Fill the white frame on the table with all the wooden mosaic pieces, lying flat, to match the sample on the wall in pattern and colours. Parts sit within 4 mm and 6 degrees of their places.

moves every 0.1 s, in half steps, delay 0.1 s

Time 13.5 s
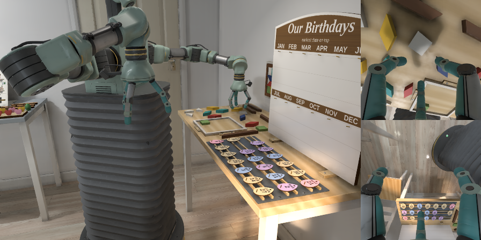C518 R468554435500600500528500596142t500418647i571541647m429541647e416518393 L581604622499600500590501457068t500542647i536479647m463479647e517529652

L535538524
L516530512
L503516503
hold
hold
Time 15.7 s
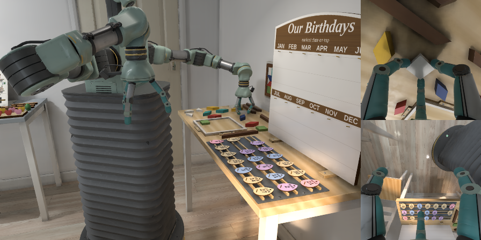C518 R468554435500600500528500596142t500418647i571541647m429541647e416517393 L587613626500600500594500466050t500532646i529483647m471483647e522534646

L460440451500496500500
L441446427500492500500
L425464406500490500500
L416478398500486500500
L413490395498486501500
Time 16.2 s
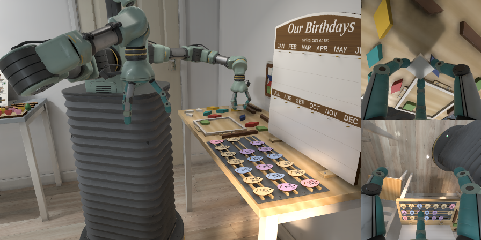C518 R468554435500600500528500596142t500418647i571541647m429541647e416517393 L577603613501600500596499471050t500532646i529483647m471483647e519529650

L413496393499484502500
L413498393499484502500
L413498393501484502500
L413496395500484500500
L413498395500484500500
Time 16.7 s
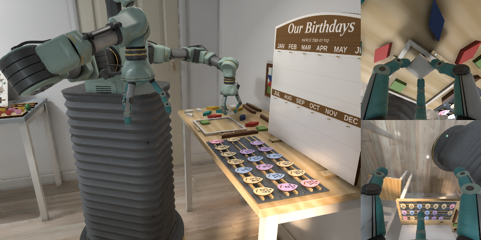C518 R468554435500600500528500596142t500418647i571541647m429541647e416517393 L559602589500600500598500482050t500532646i529483647m471483647e521531648

L413498395498484501500
L413498395499486502500
L416504396498486501500
L419514402500488500500
L435530420e534532428
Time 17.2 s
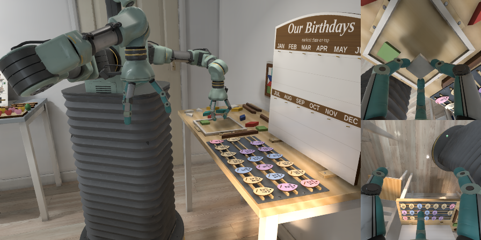C518 R468554435500600500528500596142t500418647i571541647m429541647e416517393 L541603566500600500600500493050t500532646i529483647m471483647e528535637

L453542442498494501500
L473542468
L486534487
L496518499500500500500
L499508502
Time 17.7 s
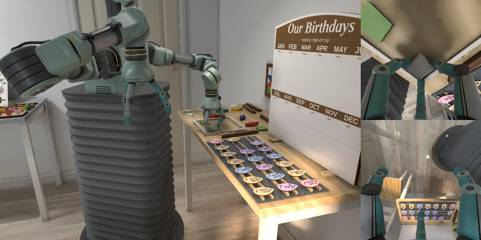C518 R468554435500600500528500596142t500418647i571541647m429541647e416518393 L533610556500600500600500497050t500532646i529483647m471483647e533542626

hold
hold
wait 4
L499498504
hold
hold
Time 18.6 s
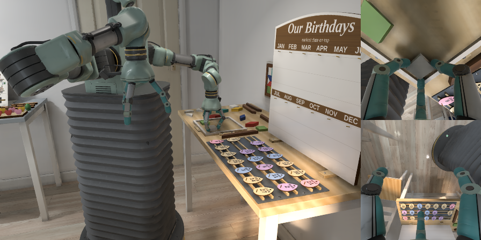C518 R468554435500600500528500596142t500418647i571541647m429541647e416518393 L533611556500600500600500497050t500532646i529483647m471483647e533543626

hold
L501502502499500502500
L501504502499498502500
L501508502
L499508502
hold
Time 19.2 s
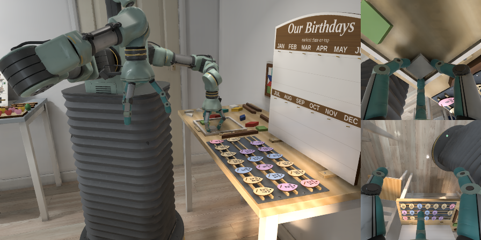C518 R468554435500600500528500596142t500418647i571541647m429541647e416518393 L534612557499600500600501497050t500532646i529483647m471483647e532543627

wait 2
Lm502502499
Lt500499500i499500500m501501500
Lt500501500i501500500m499500500
Lt500502500i502499500m498499500
Lt500503500i503499500m498498500
Li502499500
Li500499500
Lt500501500
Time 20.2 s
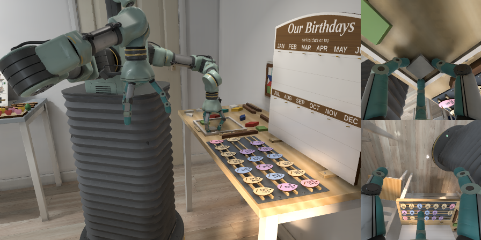C518 R468554435500600500528500596142t500418647i571541647m429541647e416518393 L534613557499600500600501497056t500535647i532482647m468482647e532544627

Li499500500
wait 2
L498490501t500507500i506497500m495497500
L499478502
L506460513500502500500
L512448530500504500500
L525446560500508500500
L536452586500514500500
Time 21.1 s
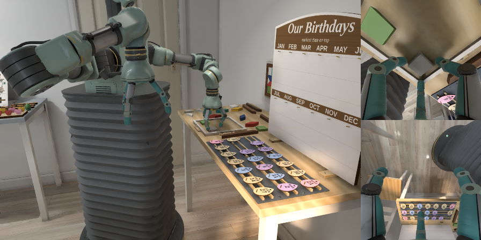C518 R468554435500600500528500596142t500418647i571541647m429541647e416518393 L534608558499600500600501496068t500542647i536479647m464479647e532540628

L546466608500518500500
L550480617500522500500
L554490622500524500500
L552496623500526500500
L554498622499526498500
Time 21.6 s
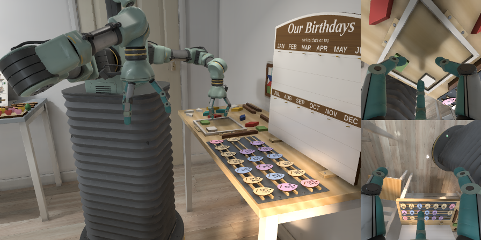C518 R468554435500600500528500596142t500418647i571541647m429541647e416518393 L544601580499600500599501483069t500542647i537479647m464479647e522532646

L552498621499528498500
L552498621499530498500
L553498620502530499500
L554498622502530499500
L553496620502530499500
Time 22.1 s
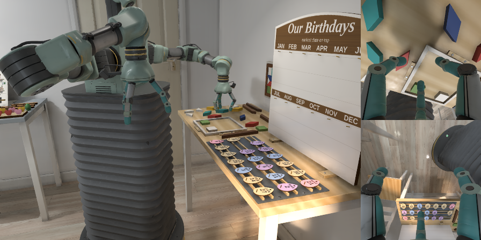C518 R468554435500600500528500596142t500418647i571541647m429541647e416518393 L555601606499600499593500463069t500542647i537479647m464479647e510529659

L552496621499532498500
L551496621499530498500
L551498621499530498500
L553498620502528499500
L553498620502528499500
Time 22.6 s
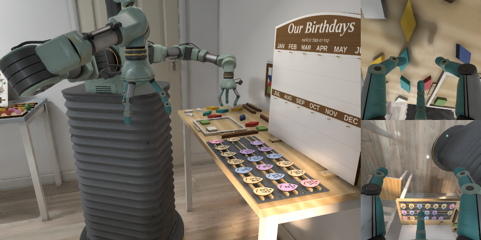C518 R468554435500600500528500596142t500418647i571541647m429541647e416518393 L567601632499600499583500444069t500542647i537479647m464479647e505527663

L553500620501526498500
L550508617501524498500e531500475
L546518610501520498500
L539530591501516498500
L530538571502512499500
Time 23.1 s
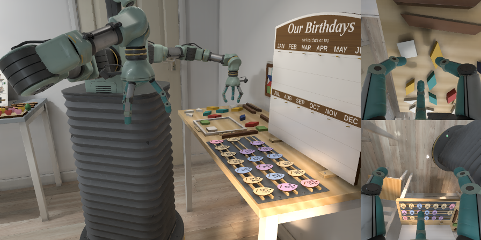C518 R468554435500600500528500596142t500418647i571541647m429541647e416517393 L578603658500600499571500429069t500542647i537479647m464479647e510528659

L518538543
L508530521
L502516506
hold
L498498499
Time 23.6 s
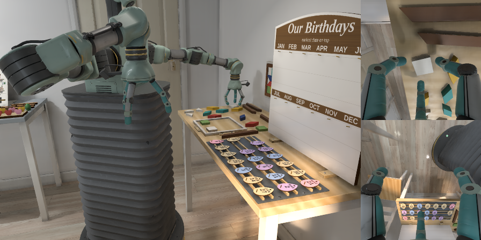C518 R468554435500600500528500596142t500418647i571541647m429541647e416517393 L583611668499600500567500426069t500542647i537479647m464479647e516533652

hold
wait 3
L498496499
L497494497
hold
hold
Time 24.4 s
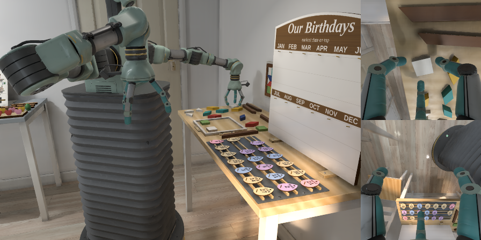C518 R468554435500600500528500596142t500418647i571541647m429541647e416517393 L583611667500600500567500426069t500542647i537479647m464479647e516533652

hold
L498510499499500498500t500496500i496502500m504503500
L497522497t500495500i496503500m505503500
L497524497t500495500i496503500
L497514497t500495500i495503500m505503500
L498504499t500495500i495502500m505503500
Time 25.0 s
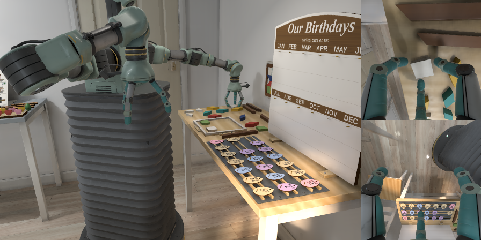C518 R468554435500600500528500596142t500418647i571541647m429541647e416517393 L582614667500600500567500426060t500538647i534481647m468481647e516534652

Lt500495500i495502500m505503500
Lt500495500i495503500m505503500
Lt500499500i499501500m502501499
Lt500498499i498502499m503502498
hold
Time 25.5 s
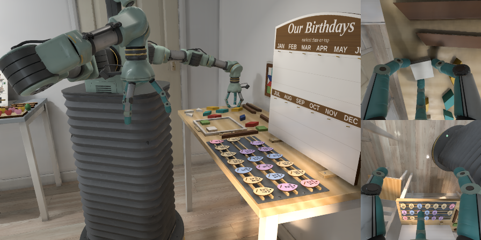C518 R468554435500600500528500596142t500418647i571541647m429541647e416517393 L583615667500600500567500426051t500534647i530483647m472484647e516535652

Li497501499m503501499
L498496501
L498486501
L497474497
L492456486
L487442466500502500500
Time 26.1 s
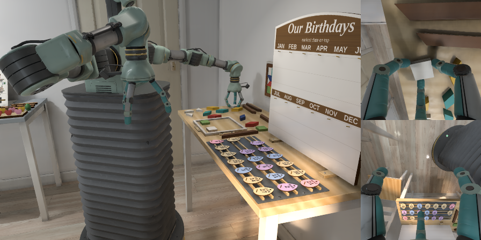C518 R468554435500600500528500596142t500418647i571541647m429541647e416517393 L583613667500600500567500426050t500533646i529483647m472484647e516534653

L474440436500506500500
L464448406500508500500
L454464384500510500500
L449478375500512500500
L450490369500514500500
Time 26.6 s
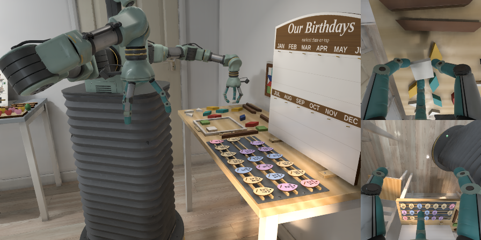C518 R468554435500600500528500596142t500418647i571541647m429541647e416517393 L578603653501600500564500423050t500533646i529483647m472484647e509527660

L450496369498514501500
L450498369499514502500
L448496369499514502500
L448496369499514502500
L450498371498514501500
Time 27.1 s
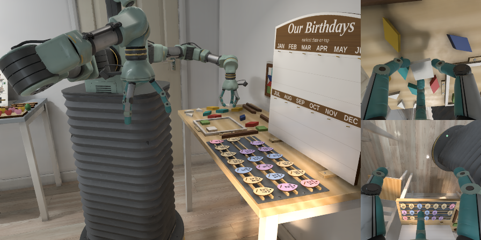C518 R468554435500600500528500596142t500418647i571541647m429541647e416517393 L567602625500600500556500417050t500533646i529483647m472484647e508527660

L451504372500512500500
L452512378500510500500e546508456
L460528399500508500500e546510454
L472540427e535522461
L483542459e522526473
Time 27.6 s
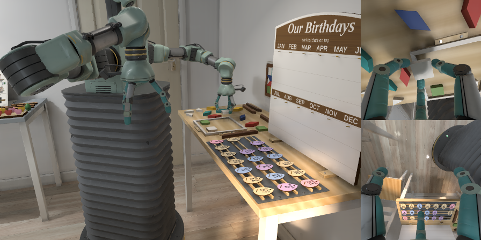C518 R468554435500600500528500596142t500418647i571541647m429541647e416517393 L558604598500600501548500412050t500533646i529483647m472484647e517529653

L491534484498502501500e512518484
L495520497e506508492
Le501506498
L498500501
hold
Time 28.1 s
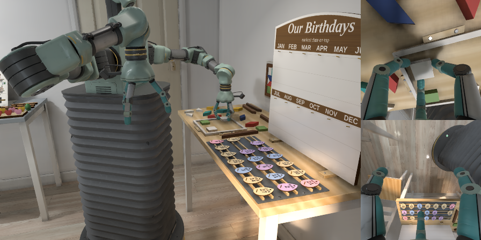C518 R468554435500600500528500596142t500418647i571541647m429541647e416518393 L556611593500600500547500412050t500533646i529483647m472484647e519532650

hold
hold
hold
L501498502
hold
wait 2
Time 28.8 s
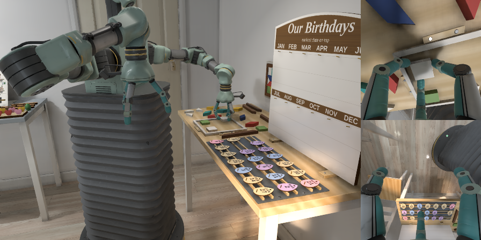C518 R468554435500600500528500596142t500418647i571541647m429541647e416518393 L556611593500600500547500412050t500533646i529483647m472484647e519532650

L496502501499496498500
L496504501499494496500
L496508501
L498508501
hold
L498502501
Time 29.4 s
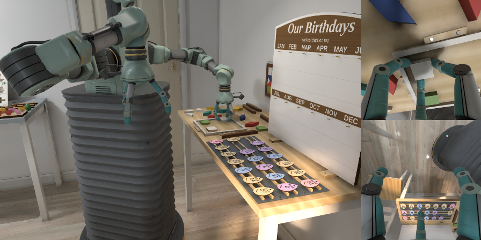C518 R468554435500600500528500596142t500418647i571541647m429541647e416518393 L556613593502600500549499413050t500533646i529483647m472484647e519533650

hold
hold
Lt500499500i498501499m502501500
Li499500500m501500500
Lt500501500i501500500m499500500
Lt500502500i502499500m498499500
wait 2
Lm498499500
hold
Lm499499500
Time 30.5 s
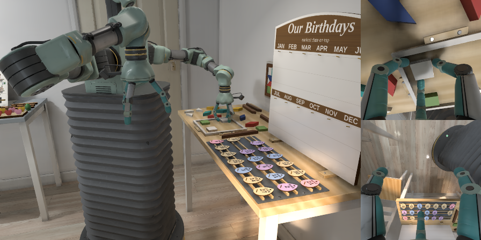C518 R468554435500600500528500596142t500418647i571541647m429541647e416518393 L556613593502600500549499413055t500535647i531482647m469482647e519533650

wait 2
L498488501t500507500i505497500m494497500
L499476498500498500500
L510458491m495497500
L523446479500494500500
L551444457500488500500
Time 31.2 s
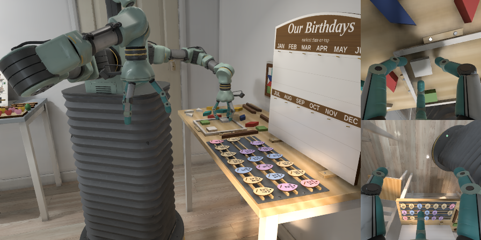C518 R468554435500600500528500596142t500418647i571541647m429541647e416518393 L557609592502600500550499413067t500542647i536479647m464479647e519532650

L572452439498480501500
L589468422498472501500
L597480415496468501500
L599490413496464501500
L599496415496464499500
